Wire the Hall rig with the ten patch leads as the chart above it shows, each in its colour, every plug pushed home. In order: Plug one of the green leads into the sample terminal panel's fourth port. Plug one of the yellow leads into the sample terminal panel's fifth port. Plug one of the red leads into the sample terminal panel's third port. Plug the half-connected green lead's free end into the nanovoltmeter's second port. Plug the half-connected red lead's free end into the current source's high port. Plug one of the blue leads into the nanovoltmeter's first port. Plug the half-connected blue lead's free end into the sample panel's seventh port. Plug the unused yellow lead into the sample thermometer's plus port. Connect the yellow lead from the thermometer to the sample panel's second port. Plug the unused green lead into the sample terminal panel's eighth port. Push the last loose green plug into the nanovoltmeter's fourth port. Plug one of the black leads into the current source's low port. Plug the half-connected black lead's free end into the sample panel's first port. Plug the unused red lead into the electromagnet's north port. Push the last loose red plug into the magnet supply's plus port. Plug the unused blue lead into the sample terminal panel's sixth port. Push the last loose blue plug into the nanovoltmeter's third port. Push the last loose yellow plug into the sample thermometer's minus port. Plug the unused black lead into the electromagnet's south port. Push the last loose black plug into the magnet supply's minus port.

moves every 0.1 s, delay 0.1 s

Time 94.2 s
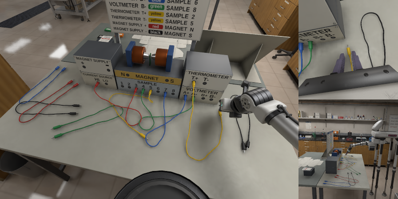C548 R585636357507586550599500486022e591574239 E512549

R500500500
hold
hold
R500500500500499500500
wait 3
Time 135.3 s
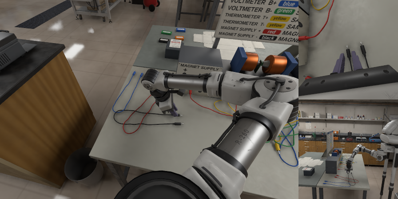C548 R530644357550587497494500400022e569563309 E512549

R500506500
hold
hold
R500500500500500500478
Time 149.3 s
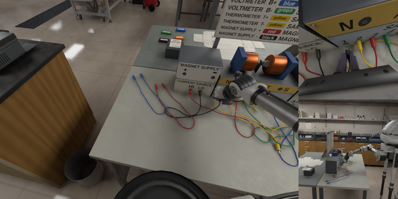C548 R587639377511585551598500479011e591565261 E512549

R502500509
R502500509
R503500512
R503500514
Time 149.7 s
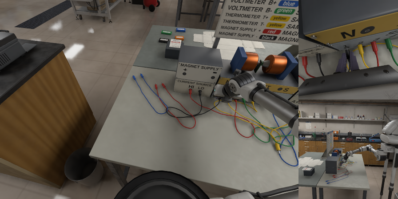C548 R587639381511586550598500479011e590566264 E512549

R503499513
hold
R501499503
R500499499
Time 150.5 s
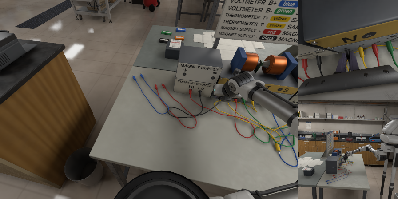C548 R587639382511585551598500479014e590567265 E512549

R500499500
hold
hold
R497488492
R492476483
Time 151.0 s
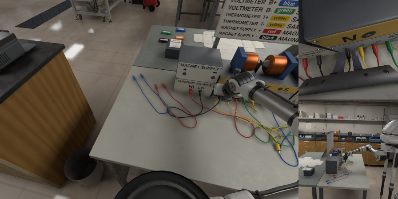C548 R587639382511585551598500479022e590566265 E512549

R481471472498497499500e499476476
R468476467495494498500e497472478
R458480468494492497500e495472484
R452484472494492497500e494475491
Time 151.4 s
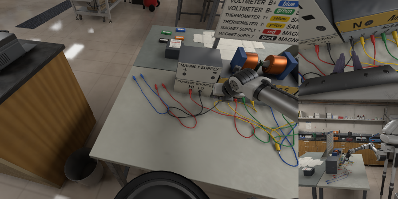C548 R578628370510587548599497484022e590558257 E512549

R448489481494492497500e494478504
R444493490494491497500e496491517
R442496500494491497500e498502529
R442498505494491497500
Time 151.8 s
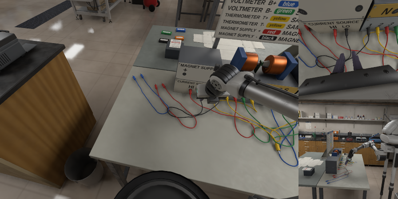C548 R557624364509590543600492496022e588550257 E512549

R444500513494491496500
R446502519495491496500e485493554
R451506527495492496500e480495559
R458508535495492495500
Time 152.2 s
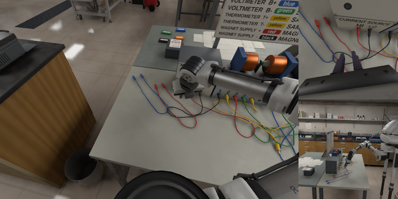C548 R535624369509593537599487509022e584550275 E512549

R465510542495491495500
R471512546495490494500
R477513549495490494500e468513553
R481514551496490494500e466512548
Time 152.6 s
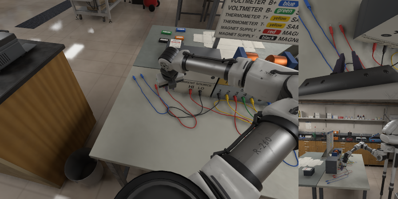C548 R521629386512594531595480523022e574552299 E512549

R486513549497491495500
R491512543497493495500
R495509534498495496500
R497506524499497498500
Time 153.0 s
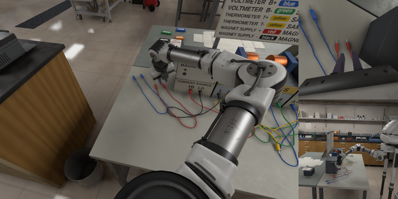C548 R516634405515595527591475535022e560558316 E512549

R499503513500498499500
hold
hold
hold
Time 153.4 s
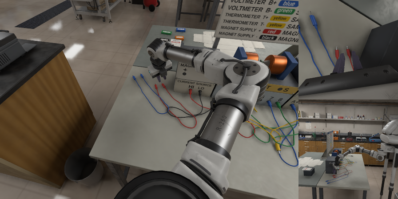C548 R515635409516595527589474537022e556561321 E512549

hold
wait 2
R503511499500500500496e501503500
R506522499e503508499
R508527499e504512499
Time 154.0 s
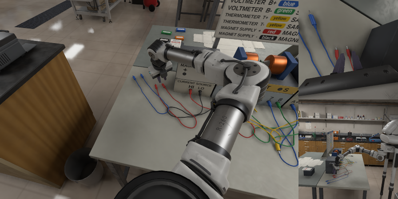C548 R516638409516595527589474537022e556561321 E512549

R507522499e504512499
R505516499e503506498
R502510500e501503499
R500505500e500502500
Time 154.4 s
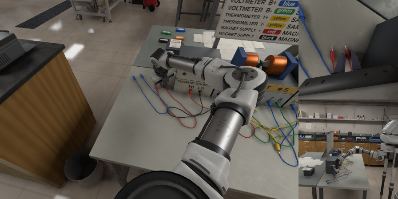C548 R518646409516595527589474537018e557565321 E512549

hold
hold
R500501500500500500482
hold
R500502500
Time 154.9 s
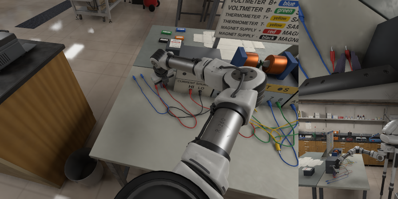C548 R518646409516595527589474537018e557566321 E512549

hold
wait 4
R500487496500502501500
R500474489500504502500
R498465475500506503500e513476484
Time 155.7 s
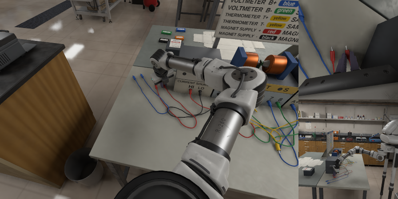C548 R518645408516595527590475536012e558565320 E512549

R494467461499507503500e516474479
R491473452499507503500e518475475
R491478448499507503500e518477473
R501481448498507503500e521480468
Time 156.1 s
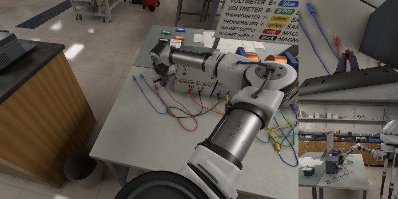C548 R516632395515595526593478528012e564556312 E512549

R513481450498508504500
R528484456499509504500e531501456
R539486463499510504500e532507452
R547489471499510504500e528508452
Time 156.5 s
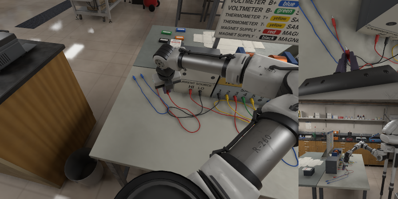C548 R521625375513596523597483518012e574550297 E512549

R552490477499509504500e522501452
R554491481500508504500e518501453
R555492484500508503500e515503456
R556493486500508503500e511504461
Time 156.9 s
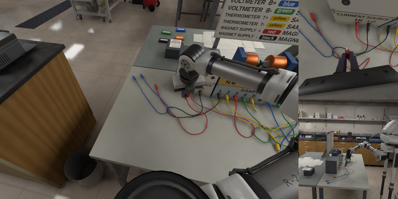C548 R540621365510597521599488506012e584552278 E512549

R556494488500508503500e509505464
R556494489500508503500e507505467
R556494489501508503500e505506471
R556493491501509504500e504506475
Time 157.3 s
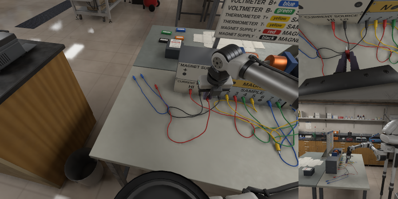C548 R563618360508598521600493495012e588554263 E512549

R555493494501510504500e503506482
R552494503500508503500e502506496
R547497514500506502500e501507510
R532502526500504501500e499506524
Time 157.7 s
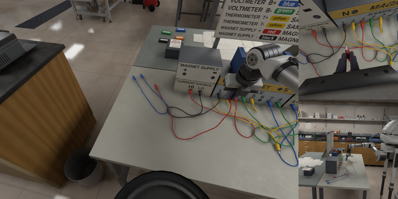C548 R585615358505598521598499483012e589557256 E512549

R517507533501503500500
R506508530
R503507521
R501504510
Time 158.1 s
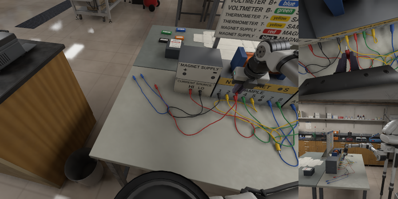C548 R594617369504598521598500478012e589560266 E512549

hold
R500500501
hold
hold
hold
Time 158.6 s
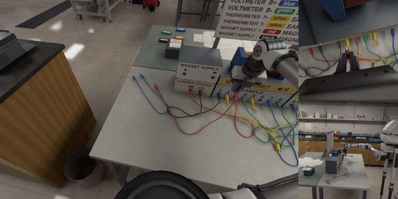C548 R595618371505598522598500478012e588561269 E512549

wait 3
R502499504
R504498508
R504498511
R503499510
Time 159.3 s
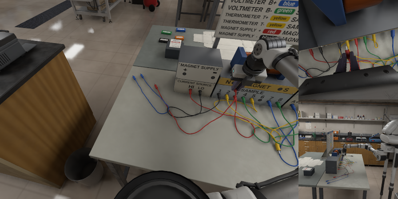C548 R596617373505598521598500479012e588561270 E512549

R502500509
R502500509
R502500509
R502500510
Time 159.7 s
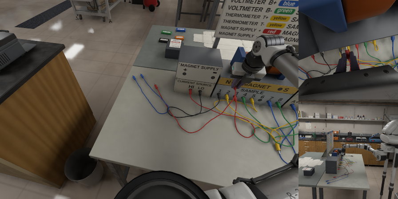C548 R596617377505598521598500478012e587562274 E512549

R503500512e497499511
R503500514e496498512
R503500513
hold
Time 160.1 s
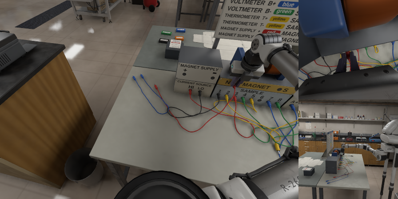C548 R597618380504598519598500479012e586562279 E512549

R501500504
R500500500
R500499499
R500499499502500500510
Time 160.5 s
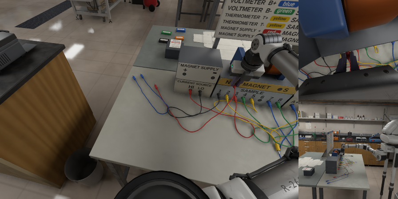C548 R597618380505598521598500479012e586562278 E512549

hold
R500499500500500500500
hold
hold
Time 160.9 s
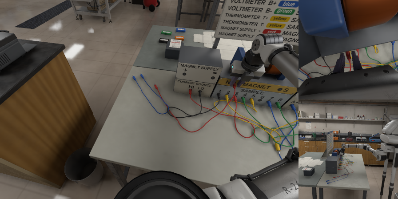C548 R597617380505598521598500479022e586562277 E512549

hold
hold
R497487496
R491477492
R475482488502497499500e502487482
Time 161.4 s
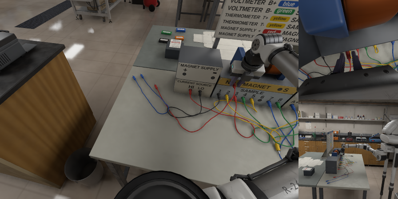C548 R597616379505598521598500479022e586561277 E512549

R459498486504493499500e504492477
R449509485505491500500
R447512485504491500500
R447514487504492500500e504505485
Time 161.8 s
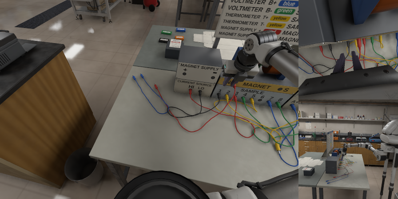C548 R583613374504596526599499486022e588557269 E512549

R447514490504492500500e502503492
R446515495504491501500e501504500
R446515502505491501500e500506508
R447515510505491501500e498508518
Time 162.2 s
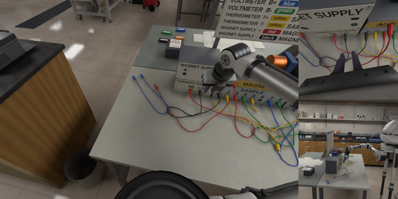C548 R562618370502595532600499497022e589559266 E512549

R448516516505491501500e496510526
R450515522505490501500e494512532
R452514527505490501500e491513537
R454514531505490501500e488514540
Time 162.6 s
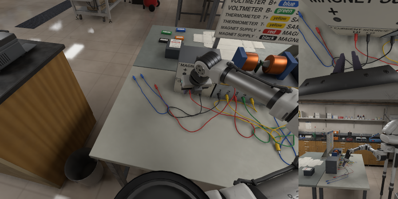C548 R541625376496592538600500510022e587563275 E512549

R456514534505491501500e486514540
R459513537505491501500e483514541
R461513538505492501500e481515540
R465511536505493501500e482514534
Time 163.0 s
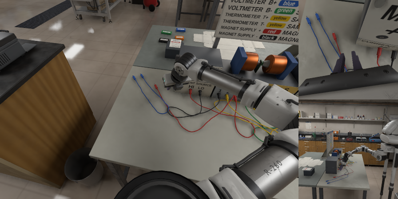C548 R523630389490590543597500523022e582568291 E512549

R470510531504494501500e482513530
R478507524503495501500e485510523
R484505517502496501500e489507516
R492503509
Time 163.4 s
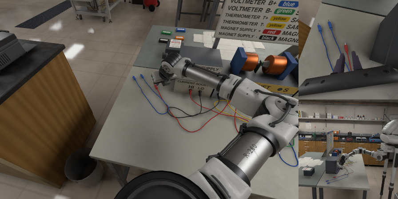C548 R510635402485587546595500531022e575573304 E512549

hold
hold
hold
hold
hold
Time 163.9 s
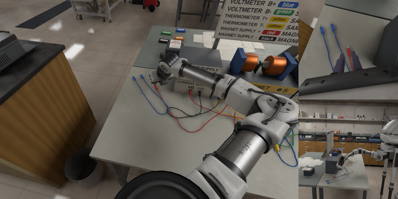C548 R508636404483587547594500533022e573575306 E512549

hold
R499511502
R498522505
R497527507500501500500
R498522507
R498516504e496506505
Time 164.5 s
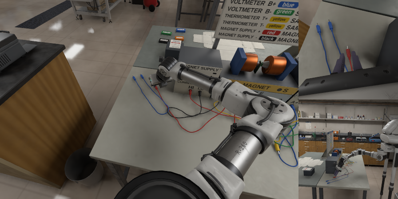C548 R508643406483587547595500533022e572579307 E512549

R500510501
R500505500
hold
hold
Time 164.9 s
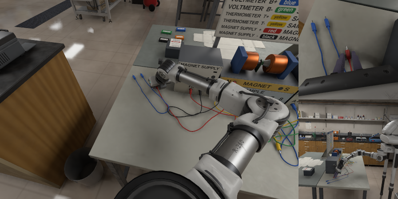C548 R507646407484587547595500532022e571579308 E512549

R500501500500500500478
hold
hold
hold
hold
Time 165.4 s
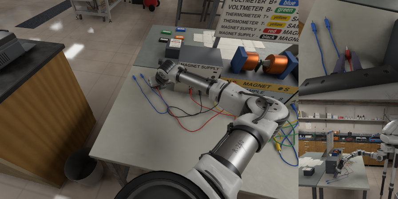C548 R507646407483587547595500532015e571580308 E512549

hold
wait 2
R502488497500504500500
R505475493500508500500
R512463486501512500500
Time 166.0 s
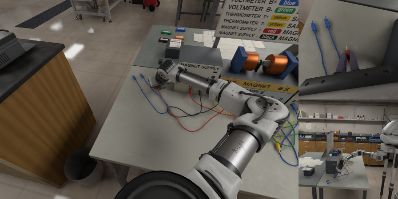C548 R508645406485587547595500531011e571579308 E512549

R519461478500514500500e514472480
R526463473500515500500
R529466470500515500500
R531470468499515500500
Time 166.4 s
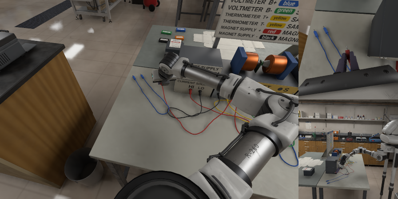C548 R514630399493586550599500513011e576570301 E512549

R532470468499515500500e515476466
R532471468499515500500
R531473470500514500500
R527481481500512500500
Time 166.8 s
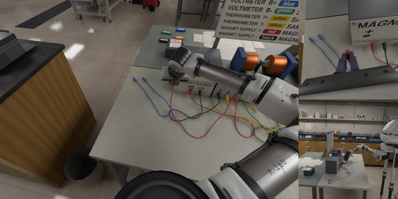C548 R527618386504586550600500492011e583561287 E512549

R522491495500509500500
R515500506499505500500
R508504510e498499505
R503504508
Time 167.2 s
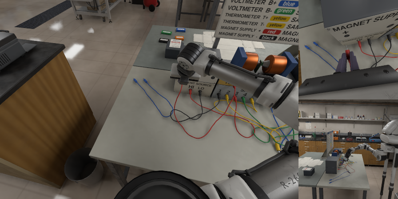C548 R536613382510587549598500479011e585559281 E512549

hold
hold
hold
hold
